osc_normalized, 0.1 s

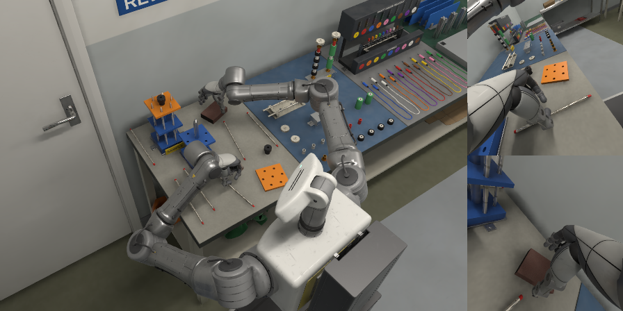R 810 -262 60, 0 0 -100, 98 22 0, 91, tips 10 -3 134, 25 105 136, 6 105 135, -11 105 131. L 459 -77 55, -21 -1 -98, -6 100 0, 5, tips 17 -35 123, 18 -66 124, 7 -47 80, -11 -43 71. Base. Camera -240 538 1362, 47 -42 -78, -65 -76 1

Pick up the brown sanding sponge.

[0.005, 0.000, -0.063, 0.001, 0.001, -0.014, -0.75, 0.000, 0.000, 0.000, 0.000, 0.000, 0.000, 0.000, 0.000, 0.000, 0.000, 0.000, 0.000, 0.000, 0.000, 0.000, 0.000, 0.000, 0.000, 0.90, 0.000, 0.000, 0.000, 0.000, 0.000, 0.000, 0.000, 0.000, 0.000, 0.000, 0.000, 0.000, 0.000, 0.000, 0.000]
